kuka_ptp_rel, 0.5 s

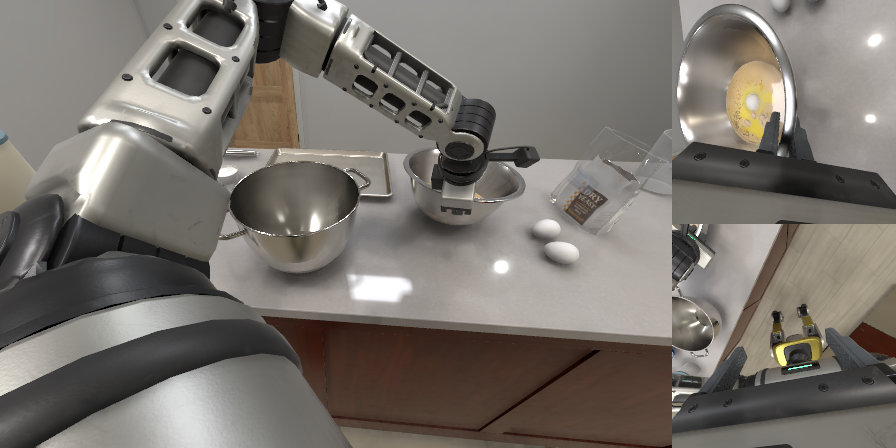R joints 156 8 -102 77 -26 104 -110, 280 12 447, 0 0 -100, 0 -100 0, 110. L joints -57 142 43 103 78 -49 5, 552 226 112, 51 6 -86, -76 -44 -48, 13. Torso joints 460. Camera 95 65 426, 49 57 -66, 76 -65 0

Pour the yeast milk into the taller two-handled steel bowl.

R: PTP_REL {A1 0.05, A2 0.05, A3 0.02, A4 0.11, A5 0.02, A6 -0.04, A7 0.05}
L: PTP_REL {A1 1.58, A2 0.00, A3 0.13, A4 0.57, A5 0.85, A6 -1.51, A7 0.44}
L: GRIP(0.1)
